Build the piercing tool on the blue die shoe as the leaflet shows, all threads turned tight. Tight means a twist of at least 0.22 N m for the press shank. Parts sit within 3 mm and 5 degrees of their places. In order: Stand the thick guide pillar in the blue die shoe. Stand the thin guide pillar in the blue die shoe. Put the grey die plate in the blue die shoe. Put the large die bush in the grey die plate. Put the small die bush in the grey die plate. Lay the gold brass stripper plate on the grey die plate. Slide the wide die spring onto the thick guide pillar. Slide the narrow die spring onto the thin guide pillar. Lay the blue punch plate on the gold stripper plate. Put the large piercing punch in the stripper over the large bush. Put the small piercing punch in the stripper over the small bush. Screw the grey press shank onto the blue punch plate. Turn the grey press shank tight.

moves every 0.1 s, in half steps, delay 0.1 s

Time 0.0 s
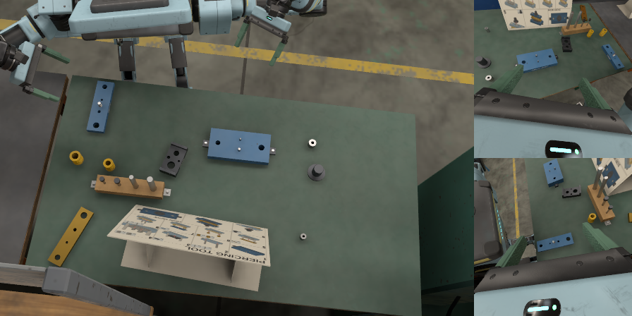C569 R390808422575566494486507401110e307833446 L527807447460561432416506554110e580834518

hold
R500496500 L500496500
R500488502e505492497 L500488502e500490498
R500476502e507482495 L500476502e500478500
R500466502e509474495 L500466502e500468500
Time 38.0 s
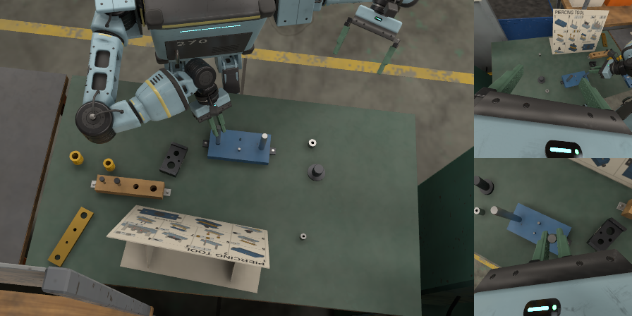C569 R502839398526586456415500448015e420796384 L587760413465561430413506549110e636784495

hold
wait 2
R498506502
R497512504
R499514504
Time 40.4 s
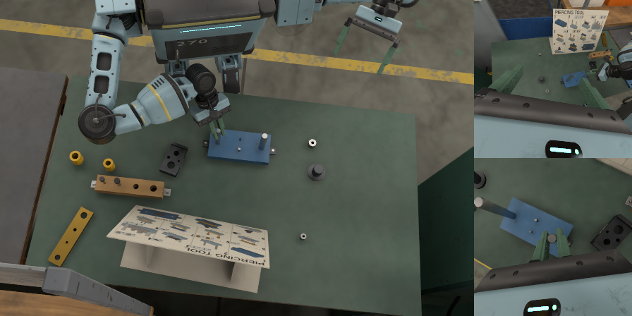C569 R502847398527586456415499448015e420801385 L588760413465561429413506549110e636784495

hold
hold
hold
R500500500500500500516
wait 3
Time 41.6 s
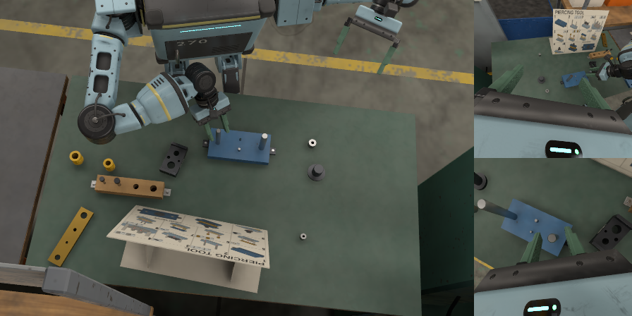C569 R501843398525587457413500450060e420799385 L587760413465561429413506549110e636784495

R463424488523540510500e499426492
R433454477527548510500e462444500
R408498467529552509500e423472510
R400542465532552505500e408498519
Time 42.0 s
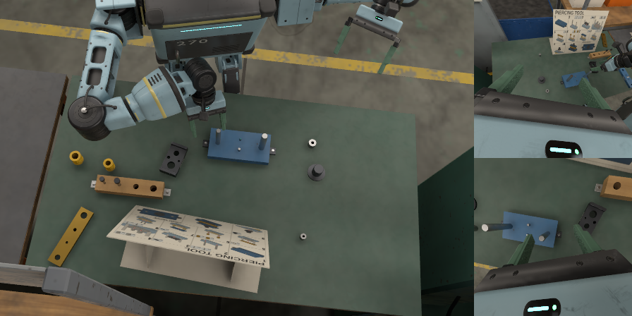C569 R488834394506595469402500482078e412788385 L588760413464561429413505549110e636784495

R410562467530552503500e411520524
R423576473530550501500e424542528
R435582479529548497500e432548531
R454568484521538495500
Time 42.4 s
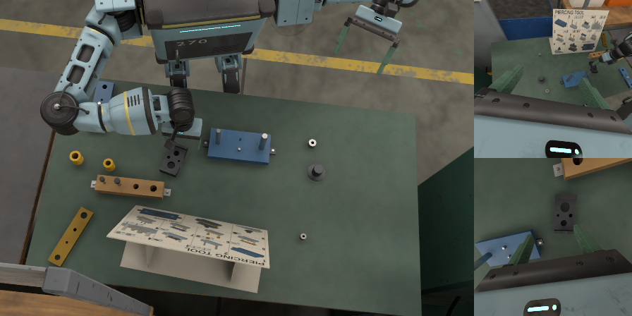C569 R471850388498600491402500520078e395796391 L588760413464561429413506549110e636784495

R471552491515528496500
R487536496511518498500
R494524499506510499500
R498512500502504500500
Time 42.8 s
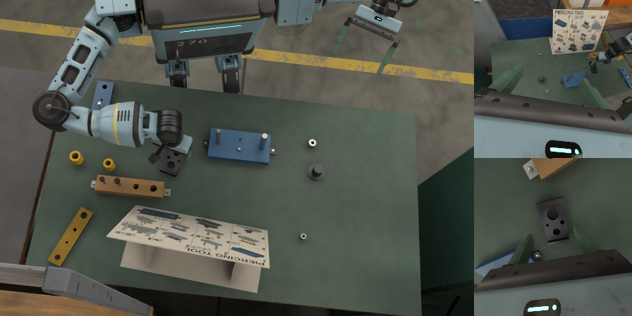C569 R466858386499600500406499535078e390800394 L588760413465561429413506549110e636784495

R500504500500502500500
hold
hold
R494516499
R490534496
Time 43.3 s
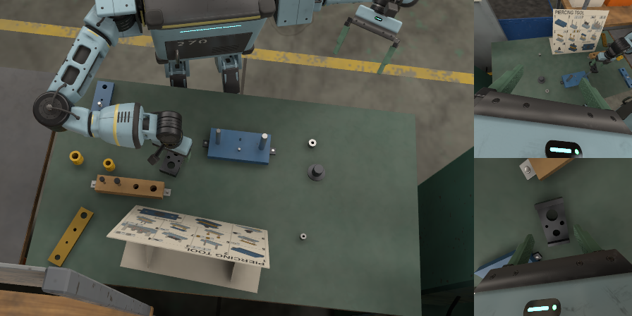C569 R466859386499600500406499535078e390801394 L588760413465561429413506549110e636784495

R492544497
R496544499
R500536500
R500526500
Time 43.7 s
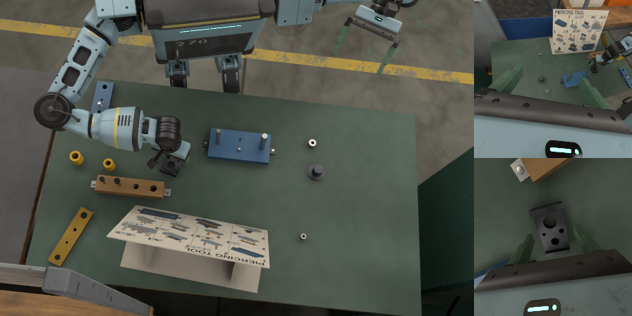C569 R465868386499600500406499535078e389806396 L587760413465561430413506549110e636784495

R500512500
R500504500
hold
hold
R500500500500500500460
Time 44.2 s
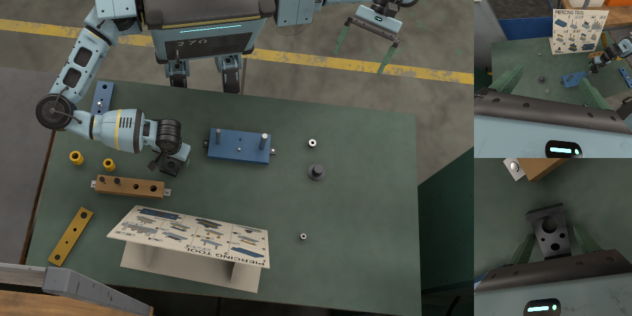C569 R465871386499600500406499535078e389807396 L587760413465561429413506549110e636784495

R500500500500500500460
R500500500500500500460
R500500500500500500460
R500500500500500500490
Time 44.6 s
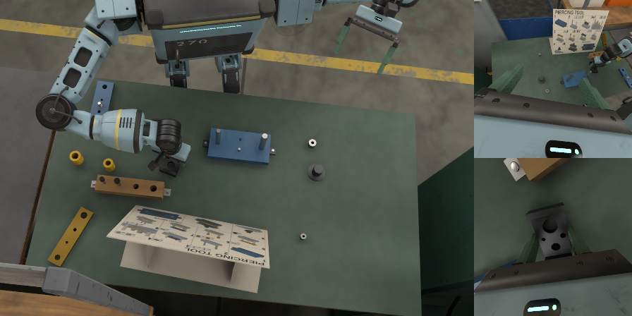C569 R465871386499600500406499535056e389807396 L588760413465561429413506549110e636784495

R500500500500500500490
R500500500500500500490
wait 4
R504472501500490500500
R510444504500478500500
R528414505500460500500e520452479
R545400509500444500500e537444470
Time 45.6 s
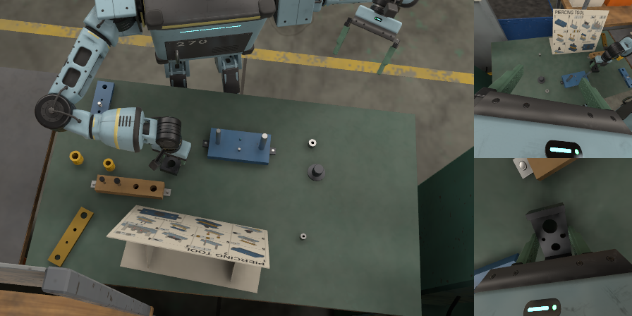C569 R466863387499600500403499524056e391801394 L587760413465561429413506549110e636784495

R561394514500436500500e554446466
R570402518500434500500e566452466
R576408517500434498500e576452470
R582416520500434498500e583454475
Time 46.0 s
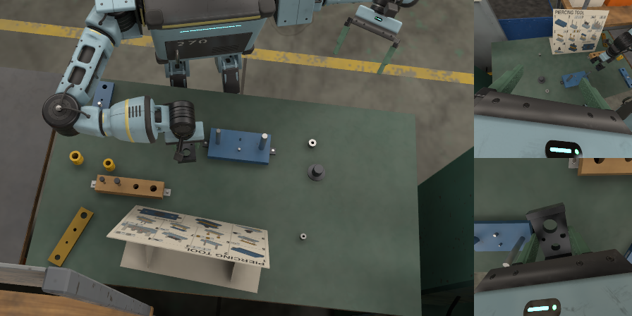C569 R480842389499600500403499476056e405790386 L587760413465561430413506549110e636784495

R590422521500434500500e595456479
R596434522500434500500e602462486
R601460525500434500500e605476493
R603486525498434498500e605490501
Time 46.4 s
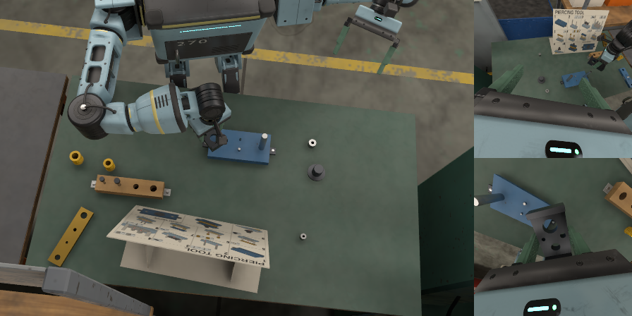C569 R500827394499600500427500432056e428783383 L588760413465561429413506549110e636784495

R588534521500434498500e586520504
R564576515500434498500e562540506
R537604508500438500500e534554506
R516604503498444500500e513554506
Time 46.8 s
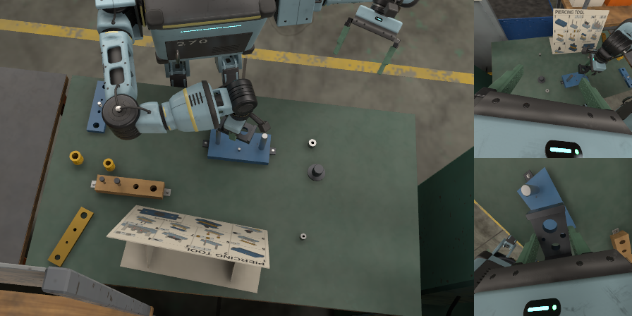C569 R517838398499600501470500405056e442790384 L588761413465562430413505549110e636784495

R504588501500466500500e501546506
R500568500500488498500e497536506
R498544500e495524503
R498526500e498514502
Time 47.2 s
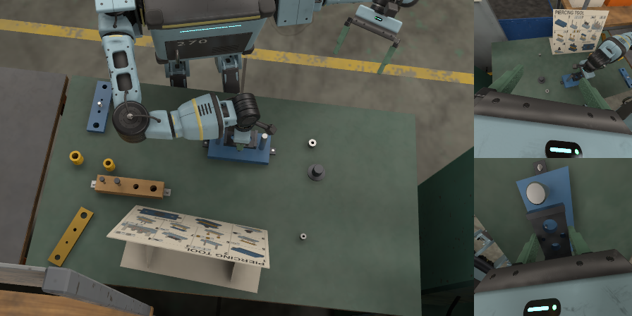C569 R519856398500600500491500400056e443798386 L588760413465561429413506549110e636784495

R498510500e500504500
hold
hold
hold
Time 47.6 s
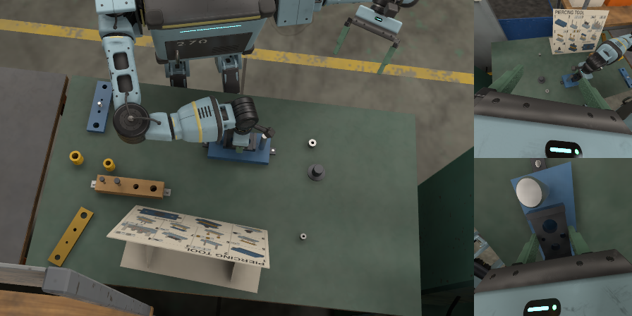C569 R518858398500600500490500400056e442799386 L588760413465561429413506549110e636784495

hold
R502504500500502500500
R502512498
R502512498
R502506498
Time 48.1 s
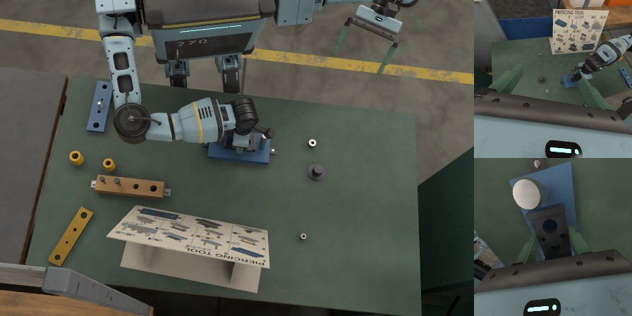C569 R519861398500600500490500401056e443800386 L588760413465561429413506549110e636784495

R500506500
R500506502
hold
R500498500
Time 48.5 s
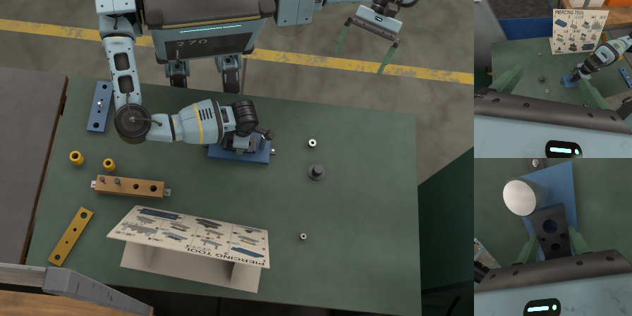C569 R519862398500600500490500401056e443801386 L587760413465561429413506549110e636784495

hold
hold
R500500500
R500506500
R500508500
